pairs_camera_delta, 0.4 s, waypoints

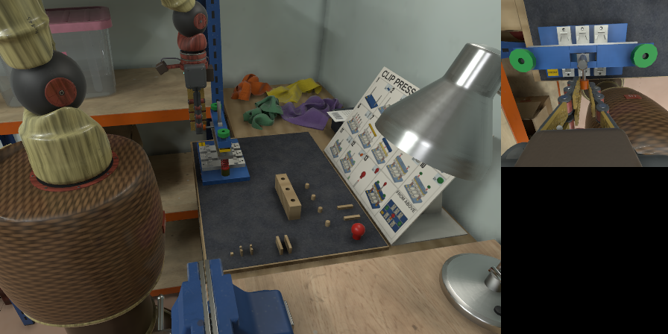R -143 -115 1000, -1 84 54, 20 53 -82, 14. Camera 551, 0 -84 -55

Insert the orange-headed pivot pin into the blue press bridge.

position x=+14 y=-2 z=+2 rotation rx=+0.2 ry=+0.4 rz=-0.4 grip=-6
